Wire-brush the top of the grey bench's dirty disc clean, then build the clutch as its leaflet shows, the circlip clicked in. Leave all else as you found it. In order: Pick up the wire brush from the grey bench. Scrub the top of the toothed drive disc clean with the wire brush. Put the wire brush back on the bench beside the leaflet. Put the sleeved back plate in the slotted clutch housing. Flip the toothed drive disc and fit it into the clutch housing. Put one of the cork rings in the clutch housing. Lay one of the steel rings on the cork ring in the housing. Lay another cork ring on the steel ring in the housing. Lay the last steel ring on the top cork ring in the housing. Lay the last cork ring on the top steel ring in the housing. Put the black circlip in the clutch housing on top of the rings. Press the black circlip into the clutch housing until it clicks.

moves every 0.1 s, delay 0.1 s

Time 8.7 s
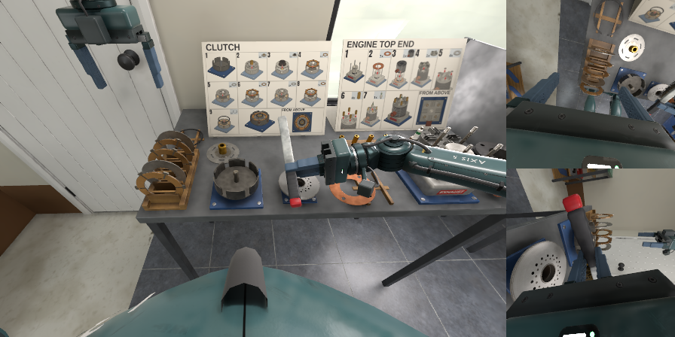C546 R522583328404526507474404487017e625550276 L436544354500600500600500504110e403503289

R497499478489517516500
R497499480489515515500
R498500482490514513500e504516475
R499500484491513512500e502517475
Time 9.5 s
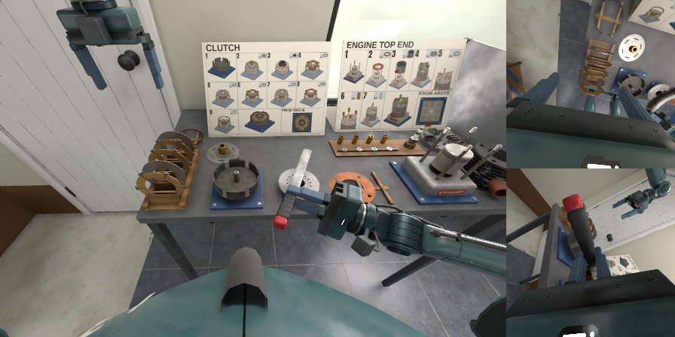C546 R520584313409498541510402517017e630565252 L436545354500600500600500504110e403503289

hold
hold
hold
R498505499500500501500
R495512499500500502500
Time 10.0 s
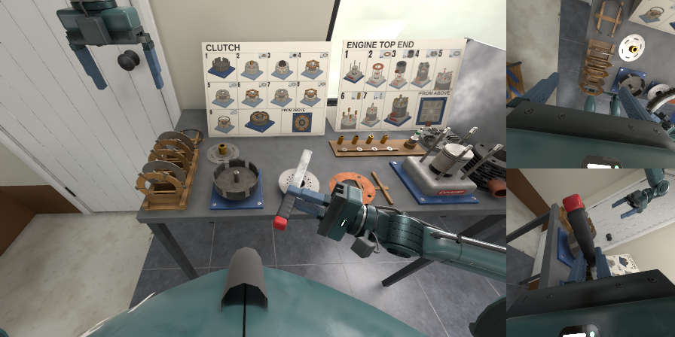C546 R520584313409497541510402517017e630565252 L436545354500600500600500504110e403503289

R488514509
R481511523
R492509531
R514506532
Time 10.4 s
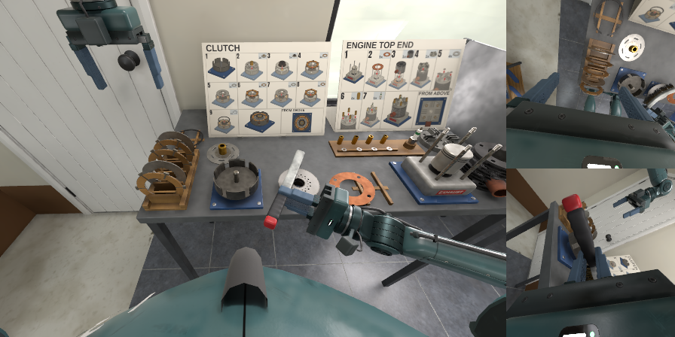C546 R515588318409494541512402514017e625573256 L436544354500600501600500504110e403503289

R531505519
R539505500
R529504480
R512504466
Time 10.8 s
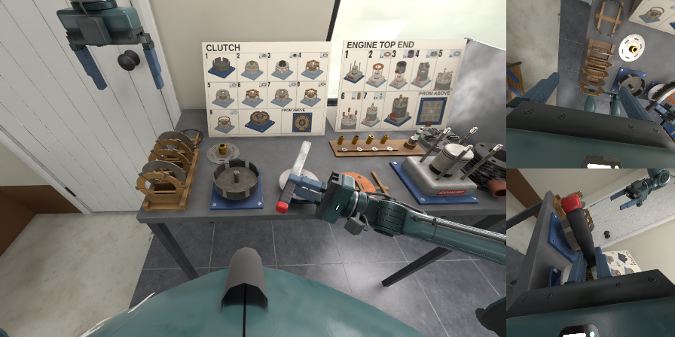C546 R525588325409494540512402514017e628566258 L436545354500600500600500504110e403503289

R489504468
R470503480
R466503501
R473503523
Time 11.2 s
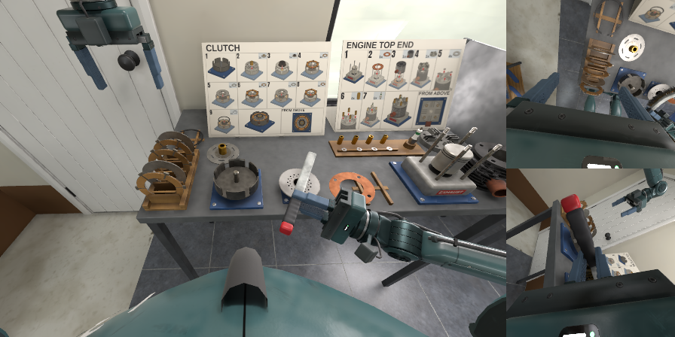C546 R521588313409495541512402514017e630567252 L436544354500600501600500504110e403503289

R492504533
R513504534497500500500
R530505519
R539505499
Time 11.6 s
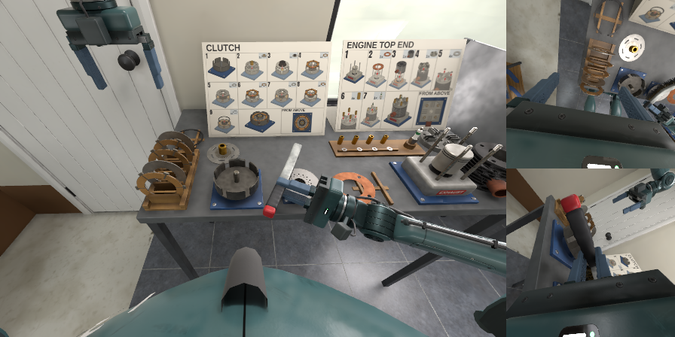C546 R517588325409495541512402515017e625570261 L436545354500600501600500504110e403503289

R529505479
R511505466
R489504468
R471503480
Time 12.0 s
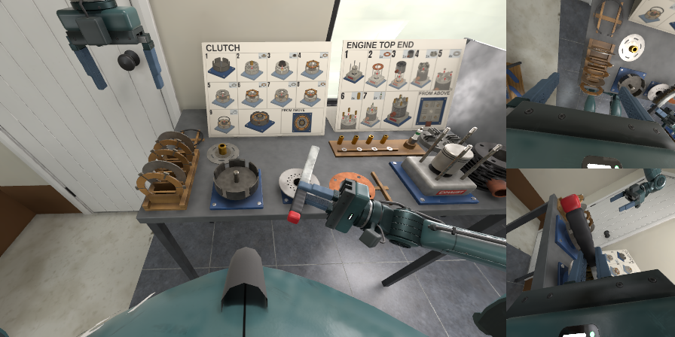C546 R527588316409495541512402514017e631563252 L436545354500600501600500504110e403503289

R467503502
R472503522
R491504532
R514504534
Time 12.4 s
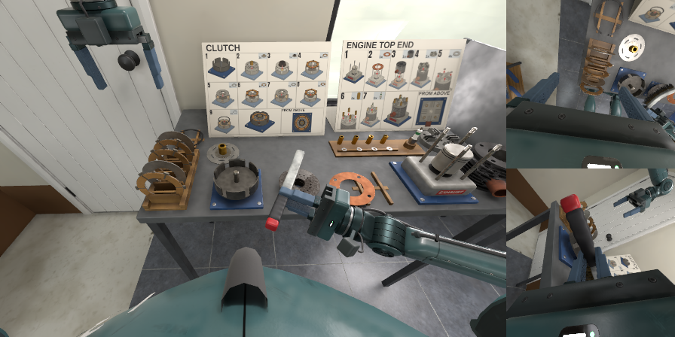C546 R515588319409495541512402515017e625572259 L436544354500600501600500504110e403503289

R531505519
R539505499
R529505479
R511505466
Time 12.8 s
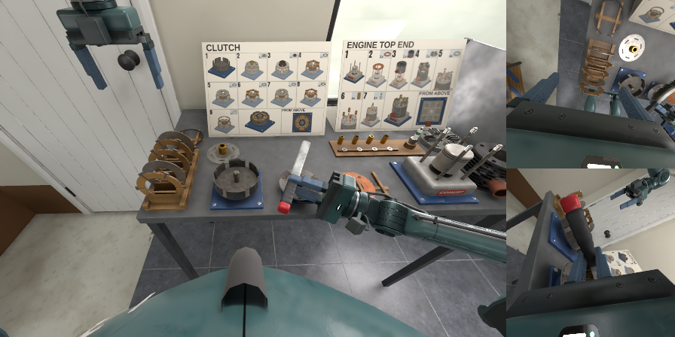C546 R525588325409494540512402515017e629564258 L436545354500600500600500504110e403503289

R489504469
R470503480
R466503501
R473503522
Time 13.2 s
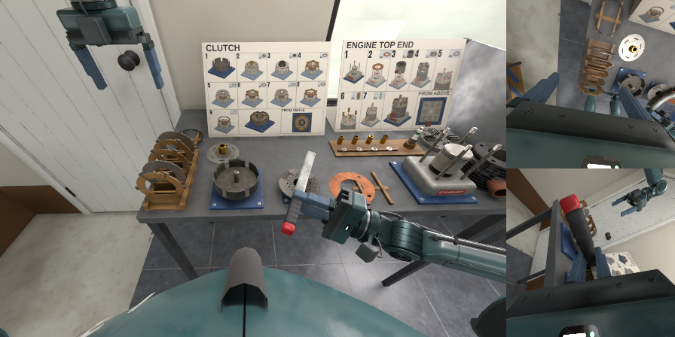C546 R520588313409495541512402515017e628568254 L436544354500600501600500504110e403503289

R492504533
R513504534
R530505519
R539505499
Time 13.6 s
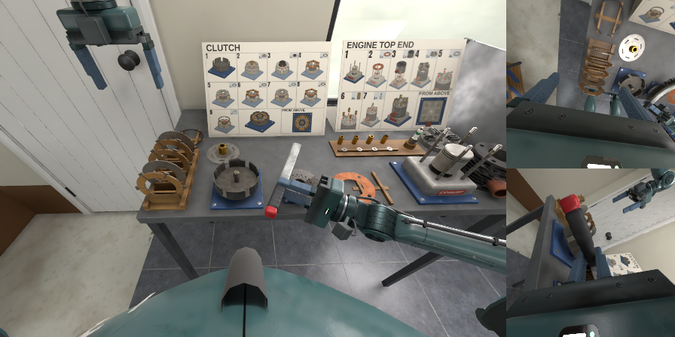C546 R519588326409495541513402515017e627567261 L436545354500600501600500504110e403503289

R530505479
R511505465
R488504469
R470503481
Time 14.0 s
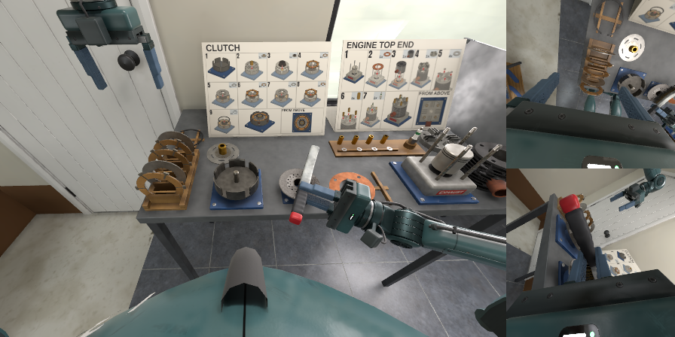C546 R528588318409495541512402514017e631561253 L436544354500600500600500504110e403503289

R466503501
R473503522
R492504533
R514504533
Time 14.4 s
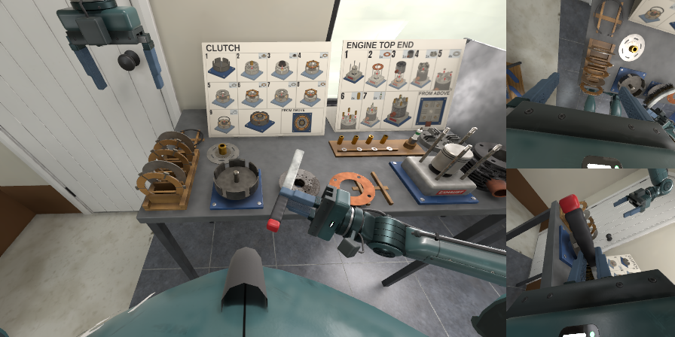C546 R516588318409495541512402515017e626570257 L436544354500600501600500504110e403503289

R531504519
R539505499
R529505479
R511505466
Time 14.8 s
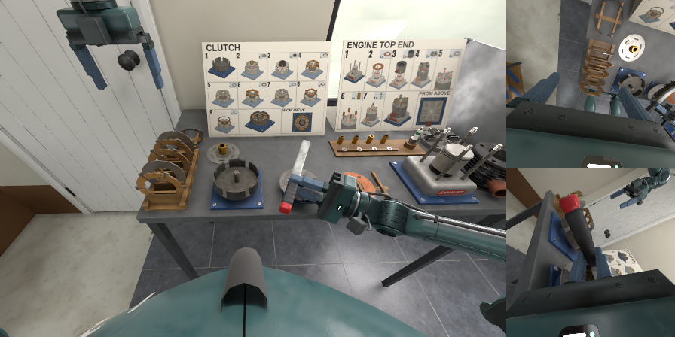C546 R526588325409495540512402515017e629563259 L436545354500600500600500504110e403503289

R489504470
R472503483
R474503493
R488503498
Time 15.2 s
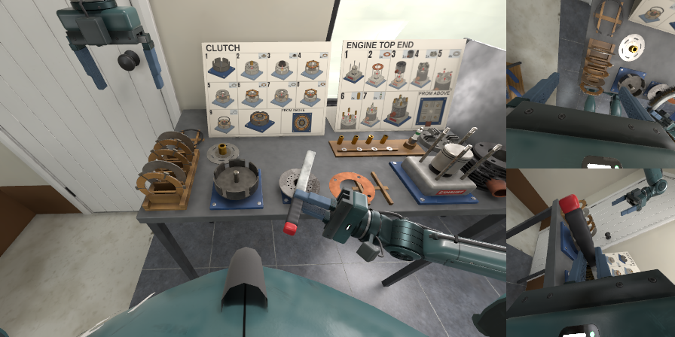C546 R523588314409495541512402515017e630564253 L436544354500600501600500504110e403503289

hold
hold
hold
R492503508
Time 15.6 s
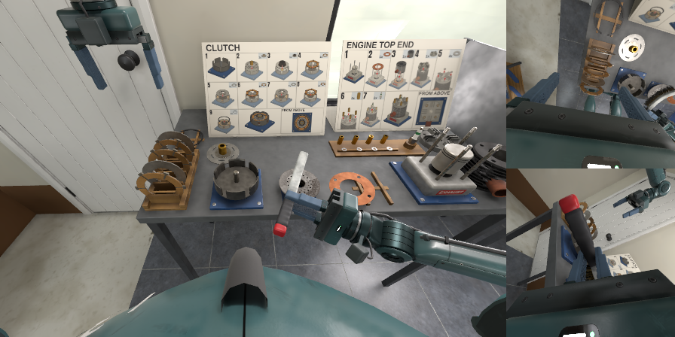C546 R520588313409495541512402515017e629566254 L436544354500600501600500504110e403503289

R482504520
R492504529
R513504531
R530505518
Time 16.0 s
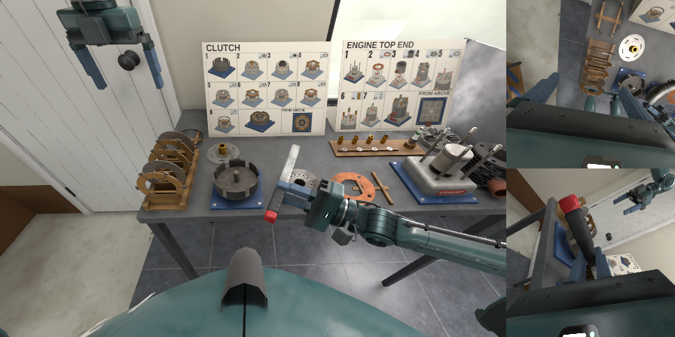C546 R517588322409495541513402515017e626570260 L436545354500600501600500504110e403503289

R538505499
R529505479
R512505466
R489504469
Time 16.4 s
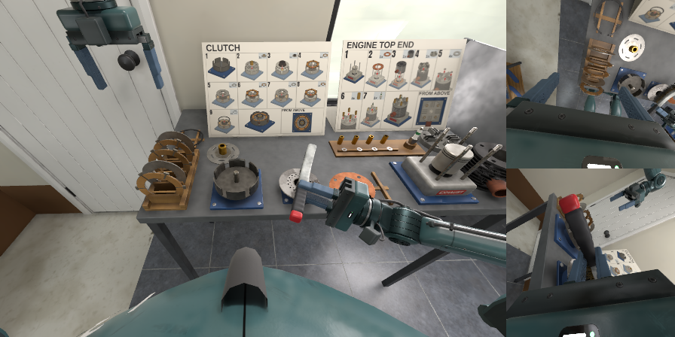C546 R528588317409495541512402514017e632560253 L436544354500600501600500504110e403503289

R470504481
R466504501
R473504522
R492504533
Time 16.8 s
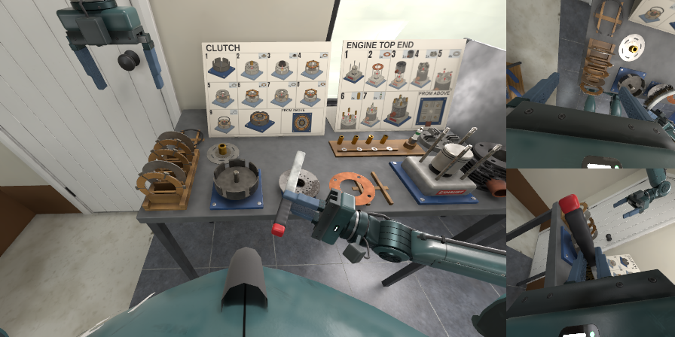C546 R516588317409495541512402515017e627569258 L436544354500600501600500504110e403503289

R514504533
R530505519
R538505499
R529504479
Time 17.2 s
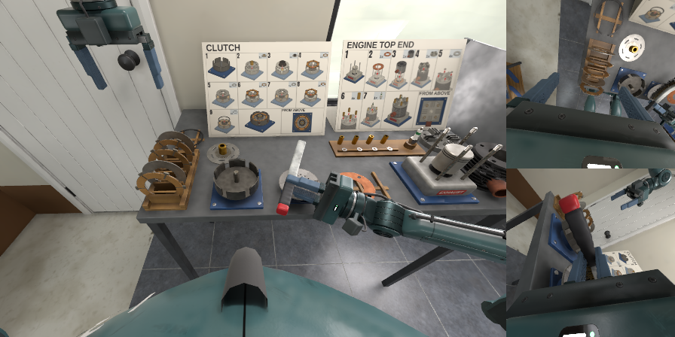C546 R524588325409494540513402515017e627565261 L436545354500600500600500504110e403503289

R511504465
R489504469
R471504481
R467504502
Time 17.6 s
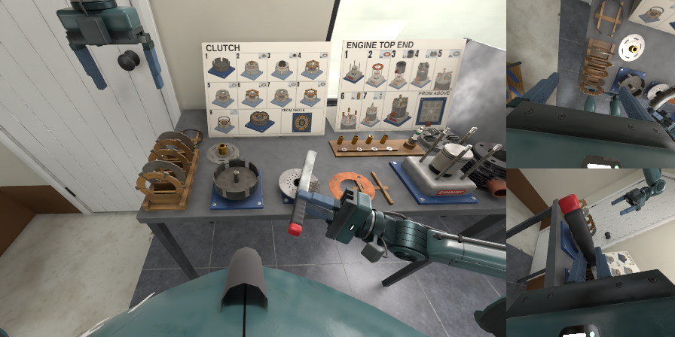C546 R522588313409495541512402515017e631563254 L436544354500600501600500504110e403503289

R472504522
R491504532
R514505533
R531505520
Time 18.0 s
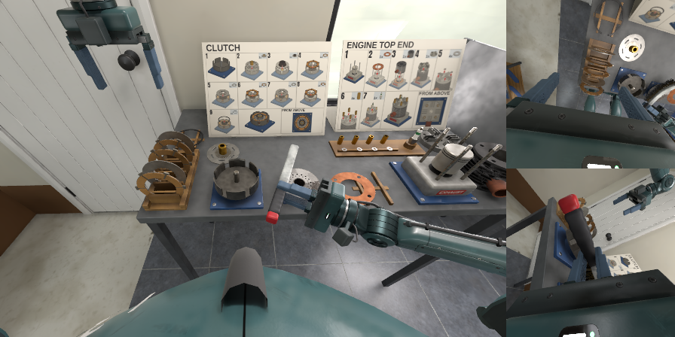C546 R518588324409494540513402515017e626567262 L436545354500600501600500504110e403503289

R539505500
R529505479
R511504465
R488504468
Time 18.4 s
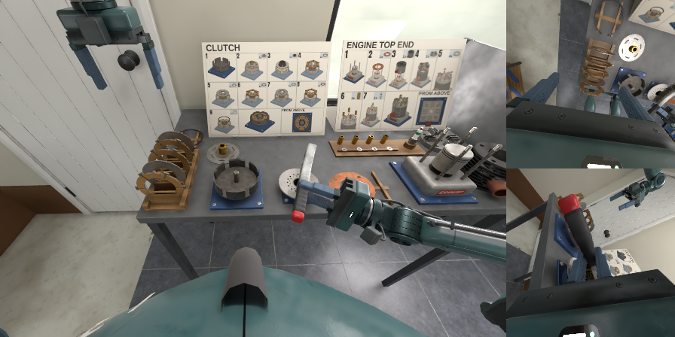C546 R529588319409495541512402514017e631560256 L436544354500600501600500504110e403503289

R470504481
R466504502
R473504522
R492504532
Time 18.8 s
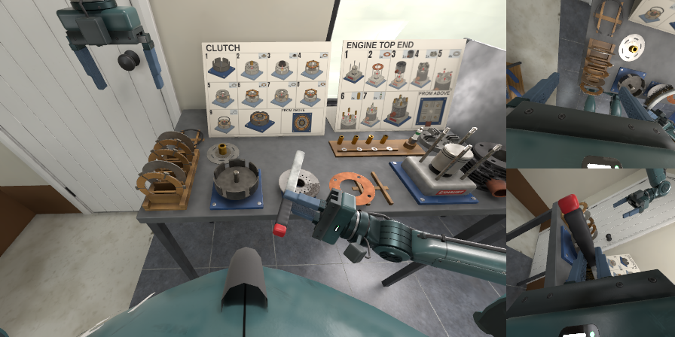C546 R516588317409495541512402515017e627568258 L436544354500600501600500504110e403503289

R514505534
R531505519
R539505499
R529505479
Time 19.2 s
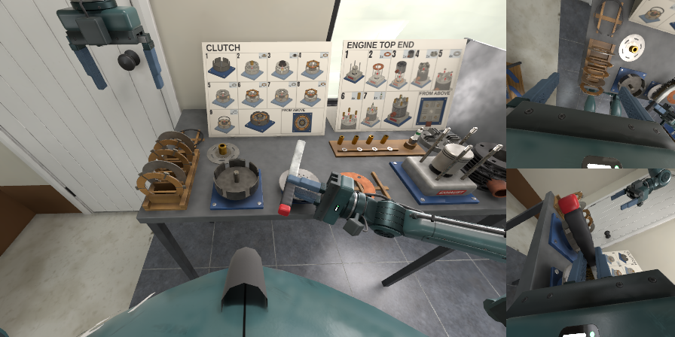C546 R524588325409494540513402515017e628564262 L436545354500600500600500504110e403503289

R511505466
R489504469
R471504481
R466504501
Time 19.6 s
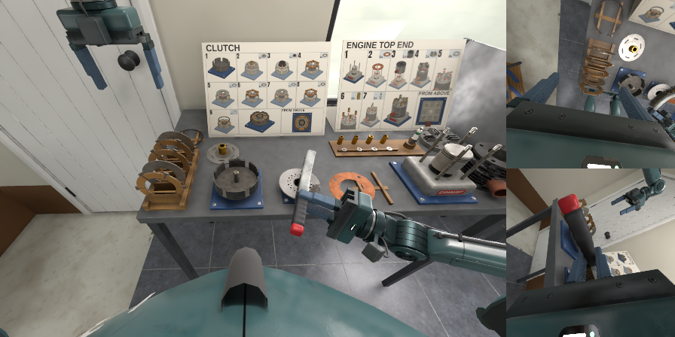C546 R525588313409495541512402514017e632559254 L436544354500600501600500504110e403503289

R472504521
R492504533
R513505534
R530505519
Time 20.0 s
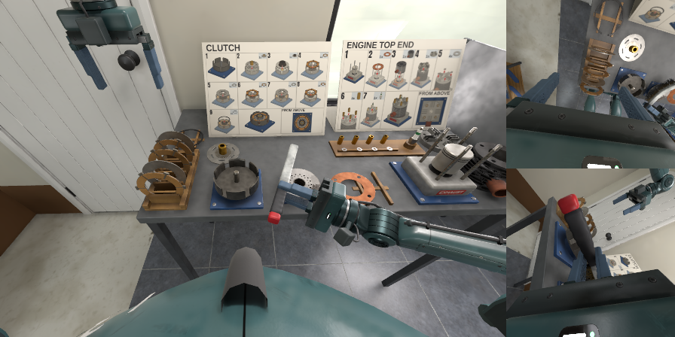C546 R517588322409494541513402515017e627568261 L436545354500600501600500504110e403503289

R539505499
R530505479
R511504465
R489504469
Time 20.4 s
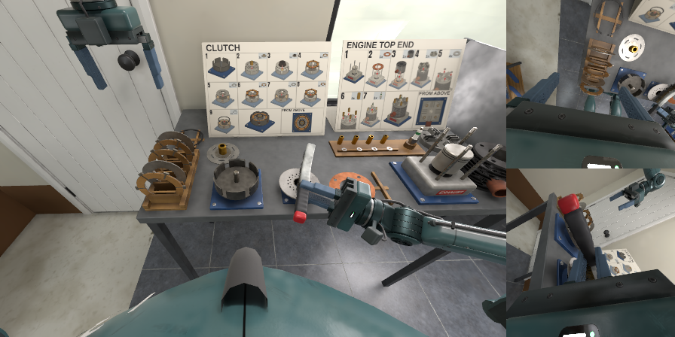C546 R529588317409494541512402514017e632558254 L436544354500600501600500504110e403503289

R470504481
R466504501
R473504522
R492504533
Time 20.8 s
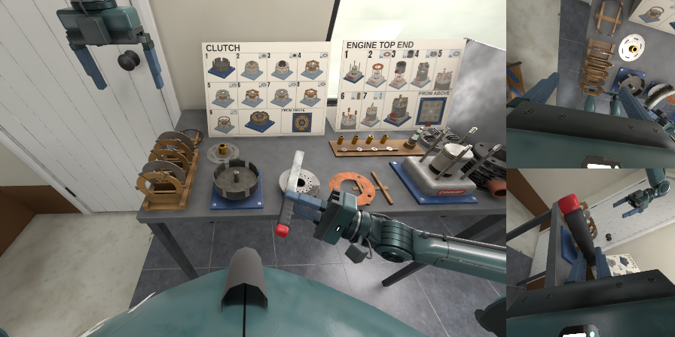C546 R518588315409495541512402515017e629565256 L436544354500600501600500504110e403503289

R513505534
R530505519
R539505499
R530505479497501499500
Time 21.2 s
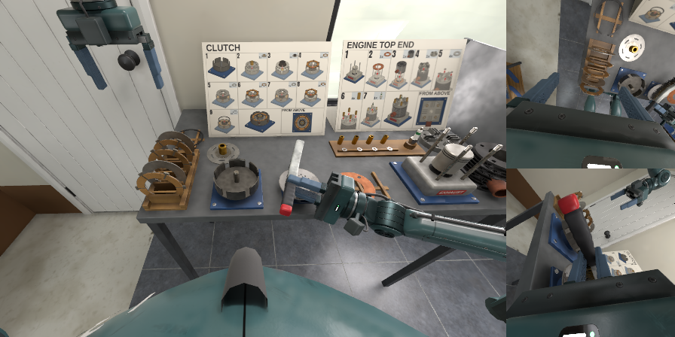C546 R525588325409494540513402515017e628563262 L436545354500600500600500504110e403503289

R511504465
R489504470
R472503484
R475503494
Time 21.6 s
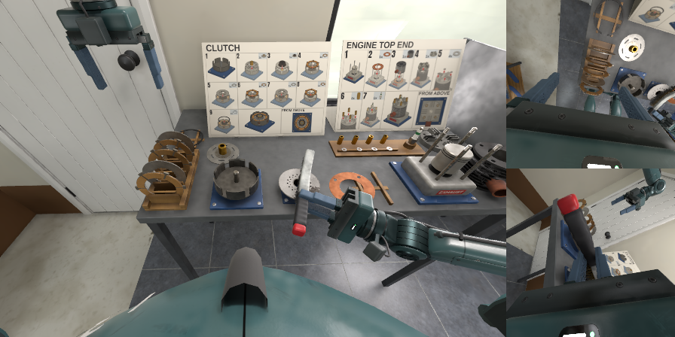C546 R524588313409495541512402515017e631561255 L436544354500600501600500504110e403503289

R489503497
hold
hold
R499504500
R493504508
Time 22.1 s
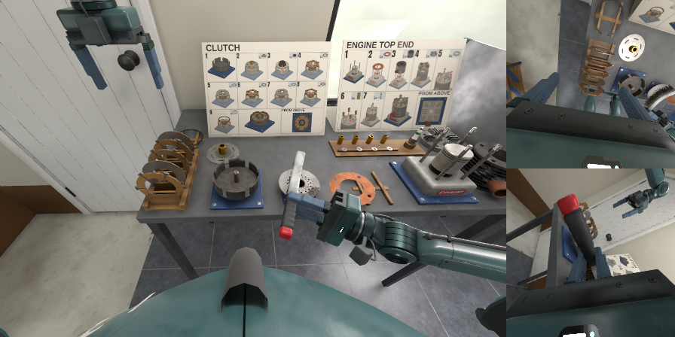C546 R521588313409495541512402515017e630563255 L436544354500600500600500504110e403503289

R485504519
R494505528
R513505531
R530506518
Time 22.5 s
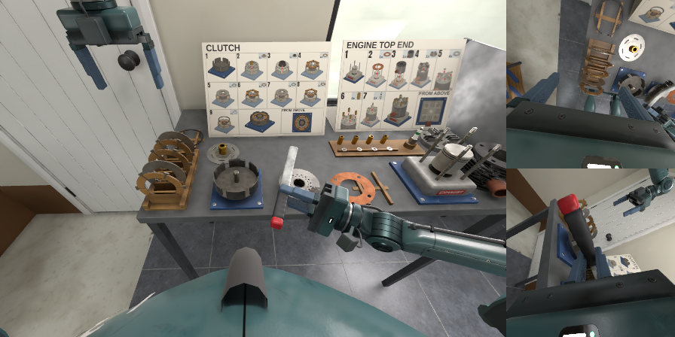C546 R518588320409495541512402515017e627566261 L436545354500600501600500504110e403503289

R538506498
R528506480
R511505467
R490505469
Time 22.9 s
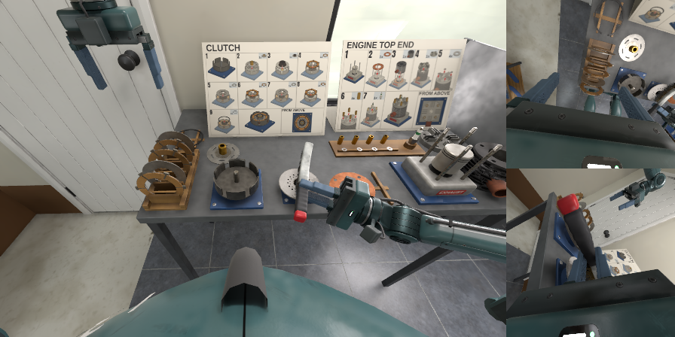C546 R529588320409494540512402514017e631558257 L436544354500600501600500504110e403503289

R472505481
R467505501
R473505521
R492505531
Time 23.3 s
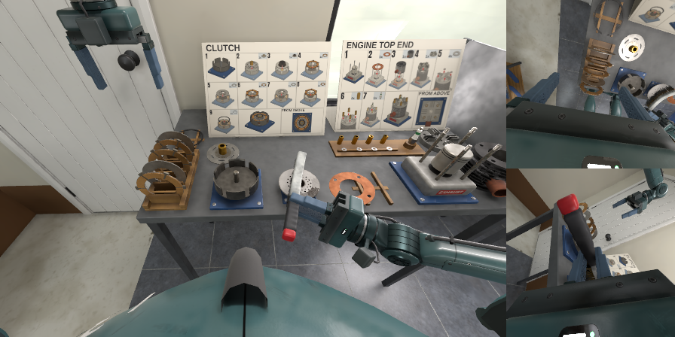C546 R519588314409495541512402514017e628566259 L436544354500600501600500504110e403503289

R513506533
R529506519
R538506500
R529506480
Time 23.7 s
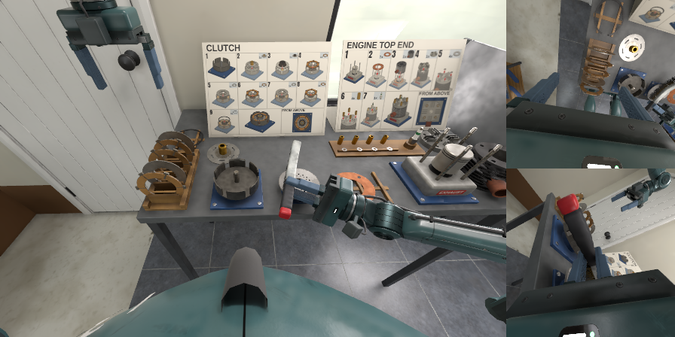C546 R525588324409494540513402514017e630560259 L436545354500600501600500504110e403503289

R512507467
R490506469
R472505481
R467505501
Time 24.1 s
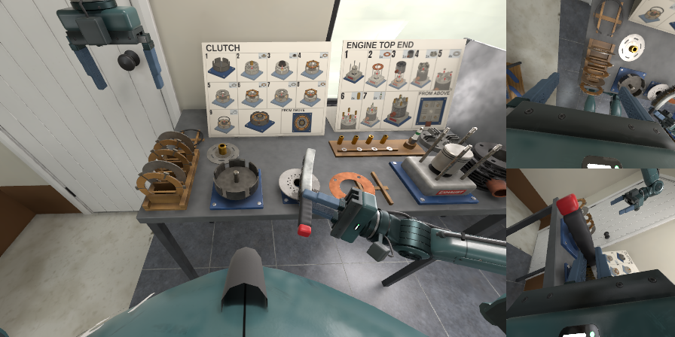C546 R528589314409494541512402513017e632558254 L436544354500600501600500504110e403503289

R473506521
R492506531
R514506533
R530506519
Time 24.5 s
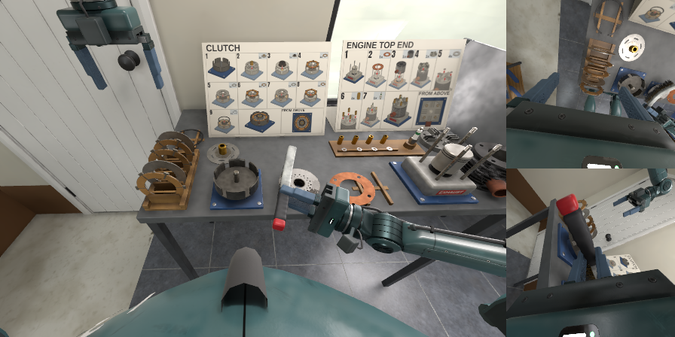C546 R519589321409494540513402514017e627564262 L436545354500600501600500504110e403503289

R538506499
R528506480
R511506467
R490505470
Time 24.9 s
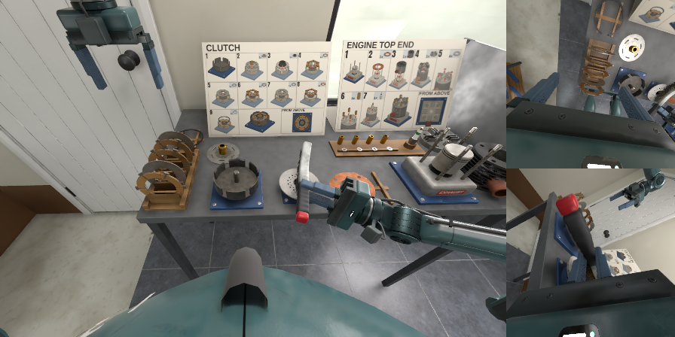C546 R530589320409494540512402514017e631558257 L436544354500600501600500504110e403503289

R472505481
R467505501
R473506521
R492506532
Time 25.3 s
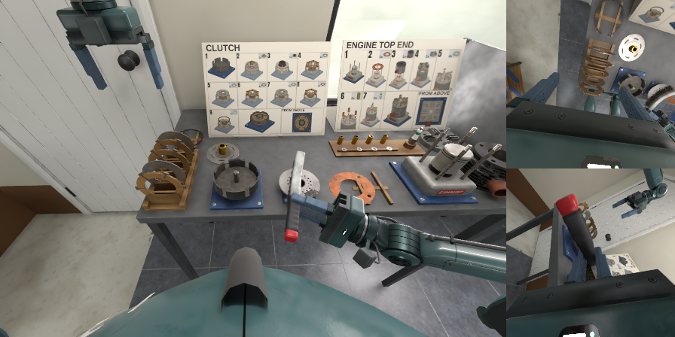C546 R521589313409494541512402514017e630563256 L436544354500600501600500504110e403503289

R513506533
R530506519
R538506499
R529506480
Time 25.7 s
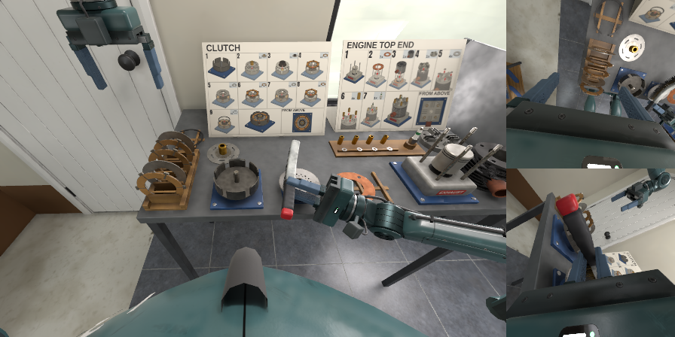C546 R524588324409494540513402514017e628562262 L436545354500600501600500504110e403503289

R512506467
R490506469
R471505481
R467505501
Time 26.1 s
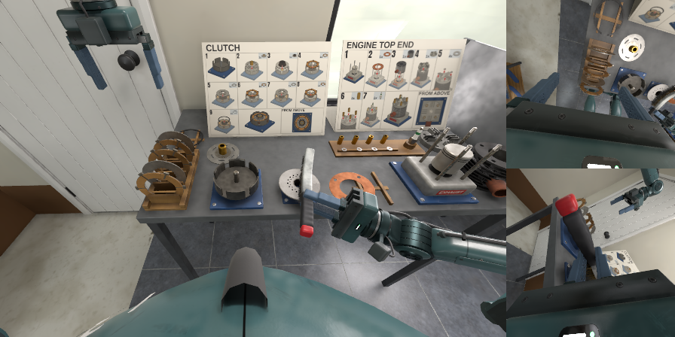C546 R527589313409494541512402513017e631560255 L436544354500600501600500504110e403503289

R473505521
R492506531
R514506533
R530506519
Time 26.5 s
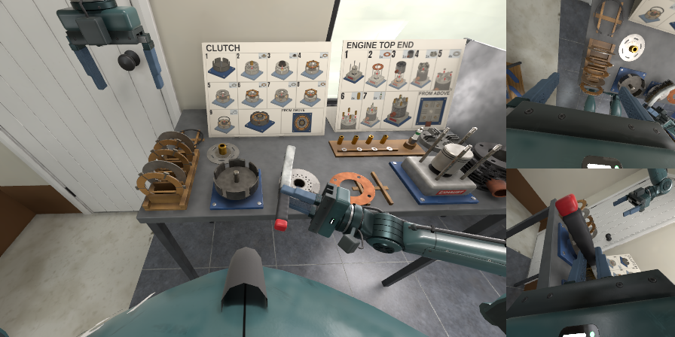C546 R518589319409494540513402514017e628565261 L436544354500600501600500504110e403503289

R538506499
R529506480
R511506467
R490506471
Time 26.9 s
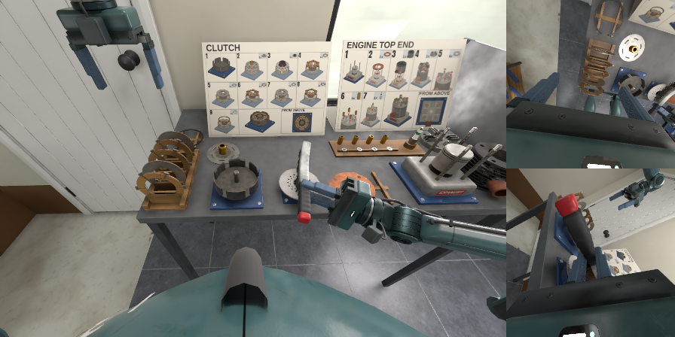C546 R531589318409494540513402513017e632557254 L436544354500600501600500504110e403503289

R473505484
R475505493
R489505497
hold
